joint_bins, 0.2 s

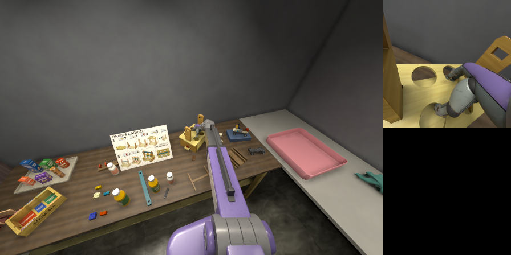R joints 18 79 167 28 -48 -19, 774 -131 104, 3 29 -96, 100 -10 0, 62, tips 16 9 123, 24 86 123, 7 86 123, -8 29 64, -17 31 56. Torso joints 691. Base. Camera 35 144 897, 70 -23 -67, -31 -95 0

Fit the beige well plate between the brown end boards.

128 125 129 129 130 126 128 128 128 128 128 128 128 128 128 128 128 128 128 128 128 128 128 128 128 128
